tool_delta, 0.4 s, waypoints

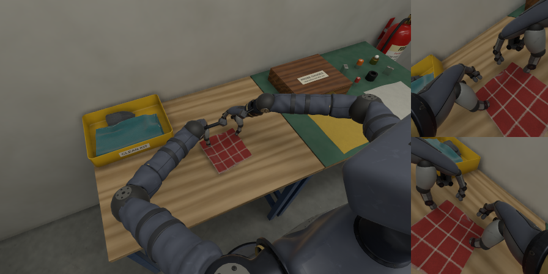R 99 808 636, -17 97 -19, -66 3 75, 59, tips 15 10 124, 24 84 126, 6 84 125, -10 40 66, -21 39 60. L -4 808 587, 26 97 2, 19 -3 -98, 59, tips 15 -10 125, 24 -84 126, 7 -84 125, -10 -40 66, -22 -40 59. Base. Camera 875, -1 81 59, 100 1 0

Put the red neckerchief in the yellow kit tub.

R486502552500500500501t500500500i500500500m500500500r500500500l500500500 L486499553500500500501t500500500i500500500m500500500r500500500l500500500
